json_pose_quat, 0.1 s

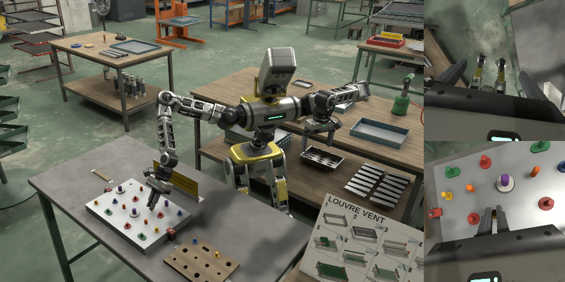R 248 -645 66, 28 -50 -82, -87 -49 0, 10. L 402 35 312, 0 0 -100, 0 -100 0, 110. Base. Camera 1430 -791 1051, -82 29 -50, 34 94 0
{"right": {"position": [0.248, -0.645, 0.066], "rotation": [0.150, 0.824, -0.480, 0.260], "gripper": 0.010}, "left": {"position": [0.402, 0.035, 0.312], "rotation": [0.000, 1.000, 0.000, 0.001], "gripper": 0.110}, "base": [0.000, 0.000, 0.000]}

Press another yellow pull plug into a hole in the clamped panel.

{"right": {"position": [0.249, -0.645, 0.053], "gripper": 0.000}, "left": {"position": [0.402, 0.034, 0.312]}}
